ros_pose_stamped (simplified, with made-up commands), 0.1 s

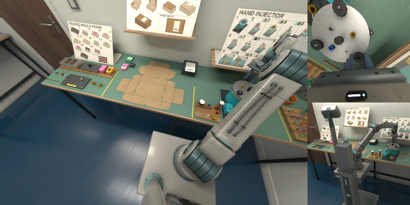R 622 -309 147, 1 0 -100, 67 74 0, 30. Base. Camera -10 168 635, 51 14 -85, 26 -97 0
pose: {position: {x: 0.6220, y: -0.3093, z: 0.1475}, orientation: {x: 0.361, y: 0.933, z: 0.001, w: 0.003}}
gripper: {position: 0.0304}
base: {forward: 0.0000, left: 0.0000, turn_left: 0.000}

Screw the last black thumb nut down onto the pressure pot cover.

pose: {position: {x: 0.6219, y: -0.3093, z: 0.1412}, orientation: {x: 0.361, y: 0.933, z: 0.001, w: 0.003}}
gripper: {position: 0.0225}
base: {forward: 0.0001, left: 0.0000, turn_left: 0.000}
